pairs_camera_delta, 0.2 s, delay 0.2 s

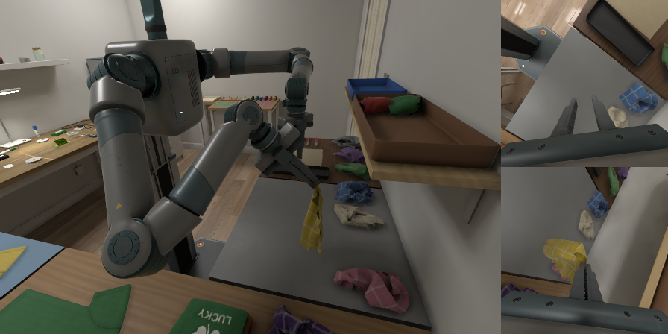R 167 39 638, 71 57 41, 69 -69 -23, 3. L 173 -39 937, 5 89 46, 88 -26 40, 36. Camera 1377, -5 -89 -46

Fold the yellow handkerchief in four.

R: position x=+2 y=+1 z=+2 rotation rx=+0.1 ry=+0.0 rz=+1.2 grip=+3 | L: position x=+1 y=+2 z=-1 rotation rx=+0.0 ry=-1.4 rz=-0.6
